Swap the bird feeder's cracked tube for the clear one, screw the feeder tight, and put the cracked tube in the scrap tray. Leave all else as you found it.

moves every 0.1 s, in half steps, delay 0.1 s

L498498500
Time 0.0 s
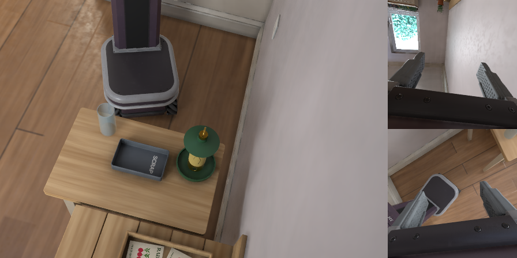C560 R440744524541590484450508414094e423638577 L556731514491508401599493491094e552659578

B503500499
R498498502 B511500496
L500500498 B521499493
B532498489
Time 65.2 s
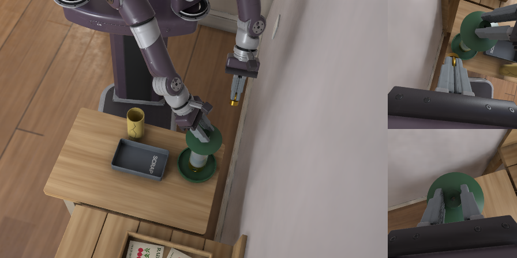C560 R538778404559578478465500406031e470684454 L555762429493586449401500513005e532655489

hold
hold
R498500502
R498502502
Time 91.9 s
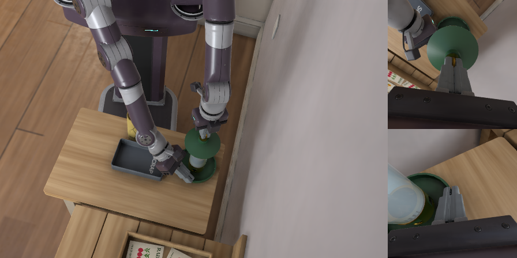C560 R530829388568563462451500413002e464741448 L534777405499600501597500523005e527665448

L498498500496616498500
L498498500498616498500
L498498500498616500500
L498498500498616500500
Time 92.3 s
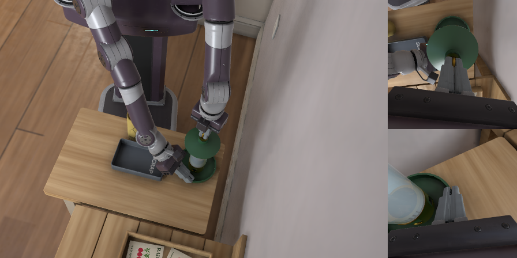C560 R530829388568563462451500413002e464741448 L534777405500600501578501438005e527665448

L498498502498618500500
L498498502498616500500
L498498502498614498500
L498498502498616498500
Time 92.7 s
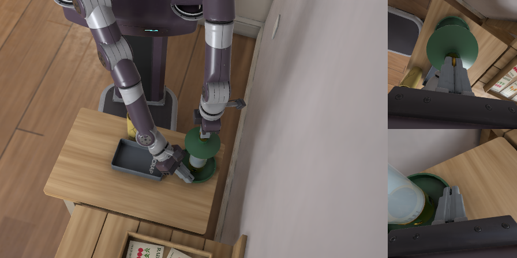C560 R530829388568563462451500413002e464741448 L534777405500600501500501400005e527665448

L498498502498614498500
L498498502498614498500
L498498502498610498538
L498498502498568498500
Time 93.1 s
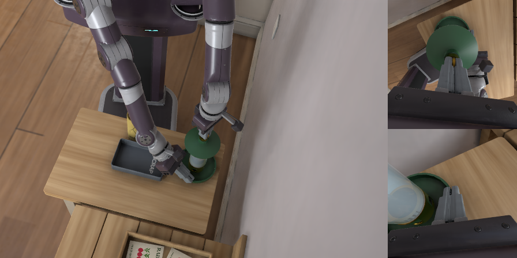C560 R530829388568563462451500413002e464741448 L534777405500600501423500436005e527665448

L500498502498522500500
hold
hold
hold
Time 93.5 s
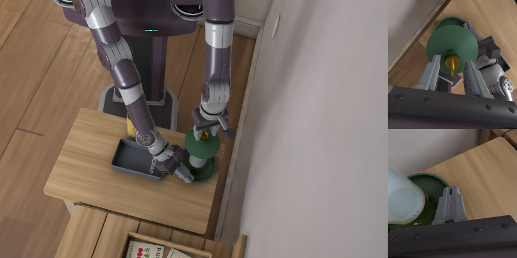C560 R530829388568563462451500413002e464741448 L534777405499600500407499463043e527665448

L498498502500450500500
L498498502500400500500
L498498500500386500500
L498498500500386500500
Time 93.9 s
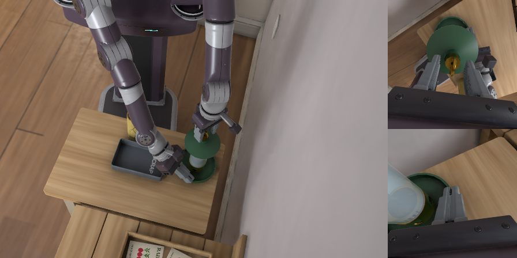C560 R530829388568563462451500413002e464741448 L534778405500600500428500431043e527665448

L498498502500384500500
L498498502500384500500
L498496502500386502500
L498496502500384502500
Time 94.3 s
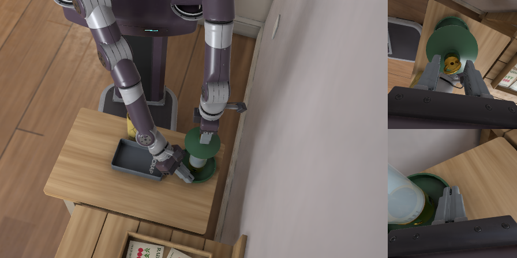C560 R530829388568563462451500413002e464741448 L534778405500600500508500400043e527665448

L498498502500384500500
L498498502500384500500
L498498502498382502500
L498498502498392502460
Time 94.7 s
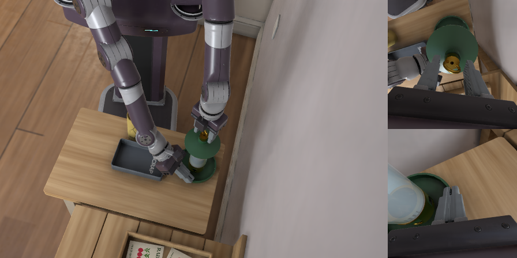C560 R530829388568563462451500413002e464741448 L534777405500600500583500444043e527665448

L498498502500434500460
L498498502500478500474
L498498500500498500500
L498498500500508500500
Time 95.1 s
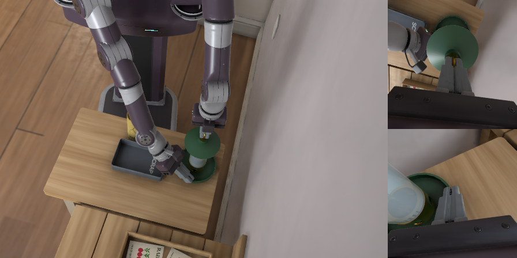C560 R530829388568563462451500413002e464742448 L534777405500600500600500493005e527665448

L500498502500538500500
L498498502500570498500
L498498500500586498500
L498498500500588498500
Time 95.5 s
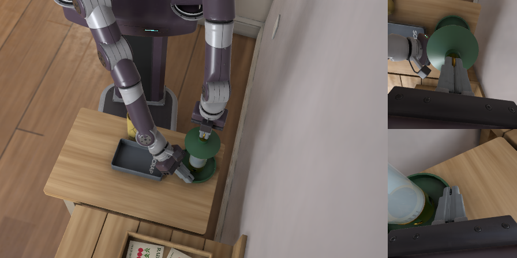C560 R530829388568563462451500413002e464742449 L534777405500600500594500466005e527665448

L498498502500588498500
L498498502500584498500
R500498502 L498498502500554498500
hold
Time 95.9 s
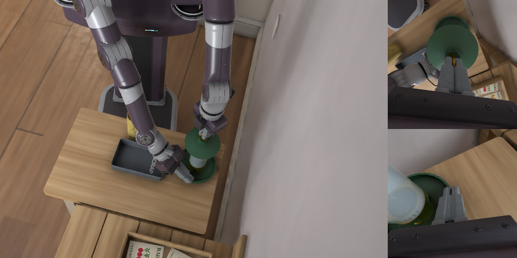C560 R530829388567563461450500414002e464742449 L534777405500600500555500417005e527665448

hold
hold
L496498504500506500540
hold
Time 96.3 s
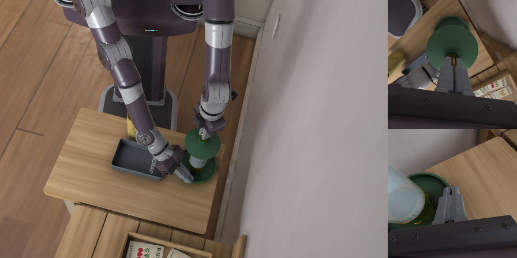C560 R530829388567563461449500414002e464742449 L534777404500600500549500413006e527665448

hold
hold
R500498504500498500524 L500482502
L500456502
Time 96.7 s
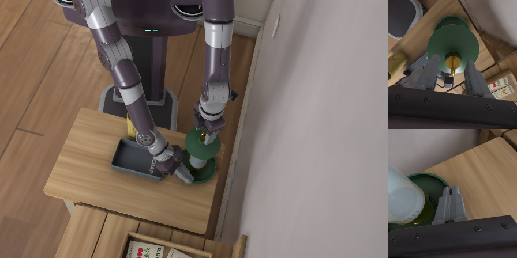C560 R530829387567563461450500413002e464742449 L534777405500600500547500412046e527665448

R492486508 L498434510494500498500
R480462513 L493422520484500496500
R461446523500500502500 L491420530474500495500
R439442534504498506500 L491420536468500495500
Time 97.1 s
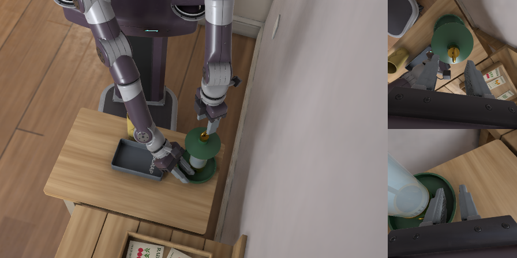C560 R527824389567563462451500413026e463737449 L534763407502600491547491412046e526656457

R427444542506498510500 L493432534470500495514
R425444548506498510500 L495446528476500495500
R426446554508498510500 L495464518486500498500
R430448558508498510500
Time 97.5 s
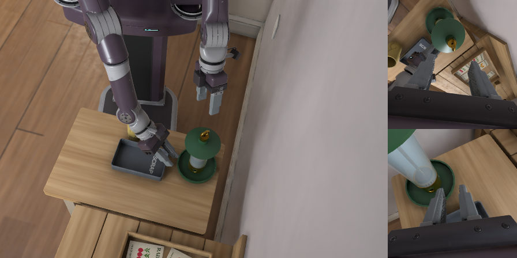C560 R510810400563569465451499413026e455711451 L532748414505595469546471416060e522644480

R432448562508498510500
R436452570508496510500
R438456576506496510540
R440460580506498510540
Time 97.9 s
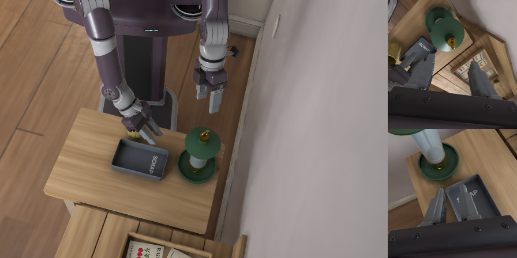C560 R496800415558575468453499412026e448693459 L532749413505595470546471416060e522644480

R436470580508498512540
R430482576508498512530
R432490564506498510500
R441498546506498506500
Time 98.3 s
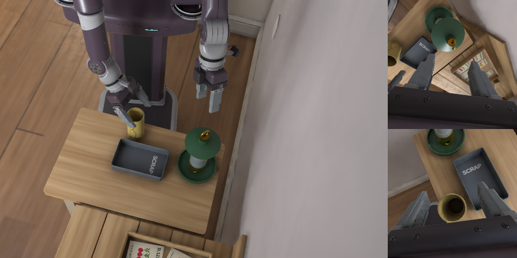C560 R483795429552580472453499412086e443684466 L532748414505595470546471416060e522644480

R457502529504498504500 L500498502
R482502513
R496500504502500502500
hold
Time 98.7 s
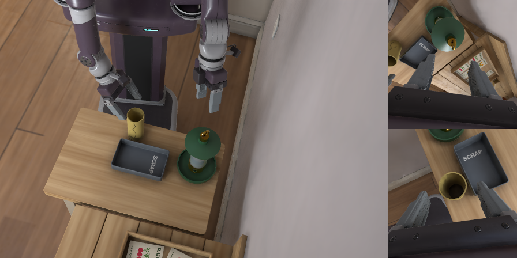C560 R476795434551582474454500411086e439681468 L532748414505595470546471416060e522644480

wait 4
R498498502
hold
hold
R506516498
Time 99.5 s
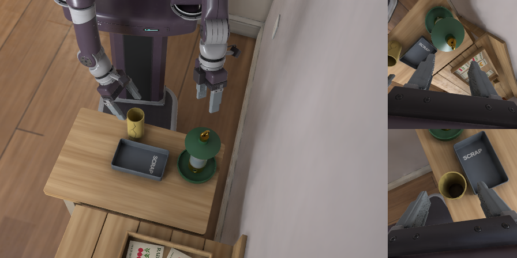C560 R476795434550582474454500411086e439681468 L532748414505595470546471416060e522644480

R512532494
R514538492
R516540494
R514536494
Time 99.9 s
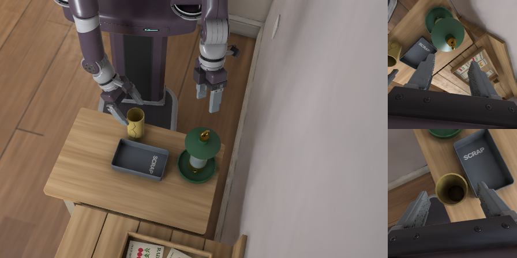C560 R478803433550583475454500411086e441687465 L532748414505595470546471416060e522644480

R512530494
R508516498
hold
hold
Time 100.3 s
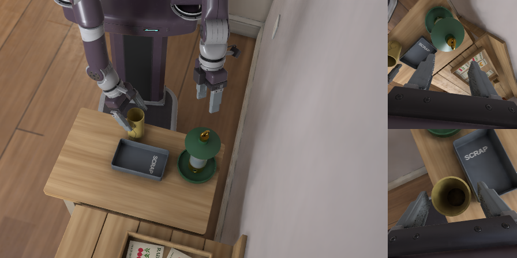C560 R481808432550583474454500411086e443693464 L532748414505595470546471416060e522644480

R498498502500500500460
hold
hold
hold
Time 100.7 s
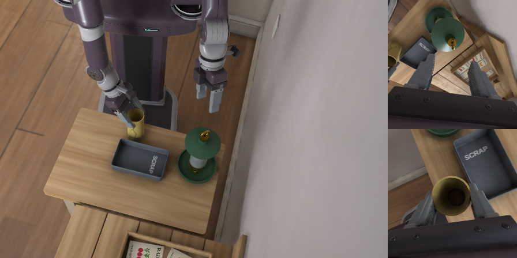C560 R481808432550583474454500411058e443693464 L532748414505595470546471416060e522644480

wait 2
R502476502
R506452502
R514436488498498500500
R523432471500496500500
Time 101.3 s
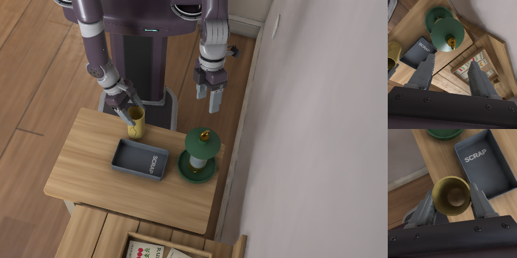C560 R481803432550583474454500411058e443689465 L532748414505595470546471416060e522644480

R522448445500496500500
R516468424500496500500
R512486414500496498500
R510502418498496500500
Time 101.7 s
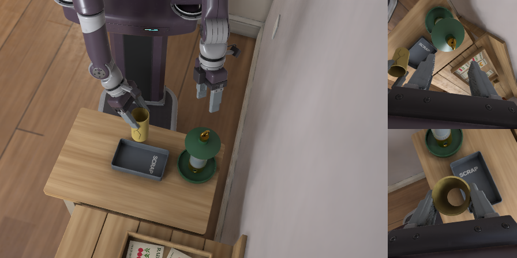C560 R486792421551583476457500410058e444681460 L532748414505595470546471416060e522644480

R506512436498498500500
R505514456
R503508478
R498500494498500500500
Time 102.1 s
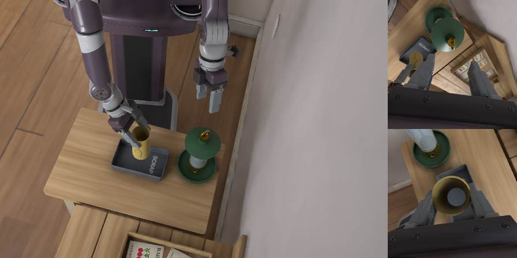C560 R488795406552583477459501409058e445686450 L532748414505595470546471416060e522644480

R498496502
hold
hold
hold
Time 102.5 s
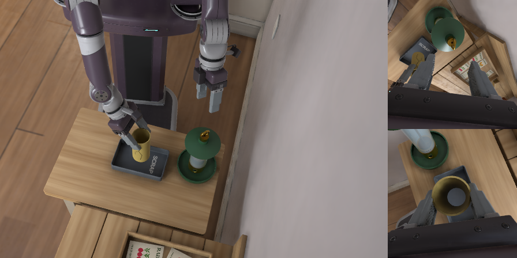C560 R488795405552582477459500409058e445686450 L532748414505595470546471416060e522644480

R500526502
R498550502
R498552502
R498542502
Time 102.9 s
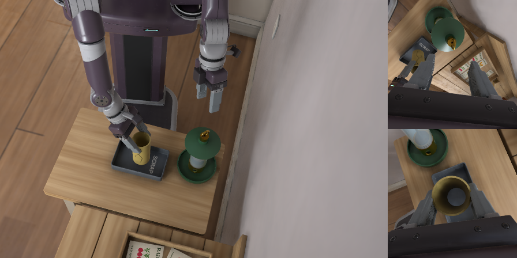C560 R488802405552583477459500409058e446691448 L532748414505595470546471416060e522644480

R498524502
R498508502498500500528
hold
R500498502500500500500
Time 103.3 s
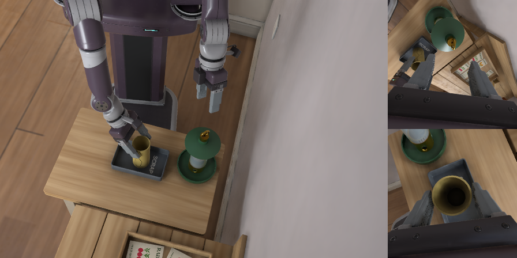C560 R488807405552582476459500409083e446697447 L532748414505595470546471416060e522644480

hold
hold
hold
R492476506
R484450510
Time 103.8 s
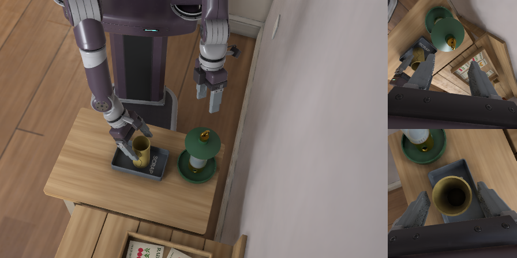C560 R488807405551583477459500409086e446695448 L532748414505595470546471416060e522644480

R476430515
R469420521
R469416527
R475420531
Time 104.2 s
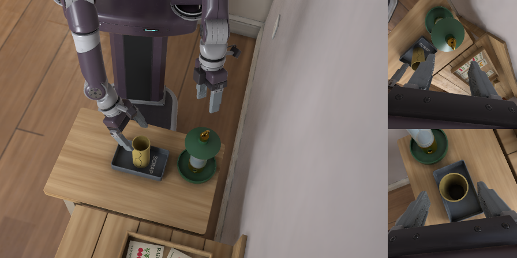C560 R483793408551582476459499409086e442684452 L532748414505595470546471416060e522644480

R479434527
R483452522
R492472512
hold
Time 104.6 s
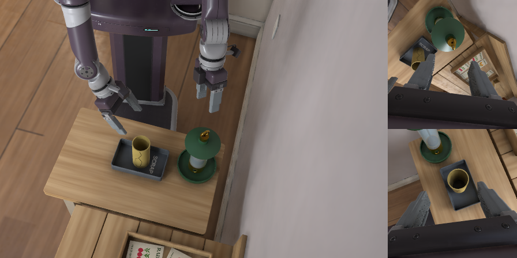C560 R478779413551582476459499409086e438670459 L532748414505595470546471416060e522644480

hold
hold
hold
hold
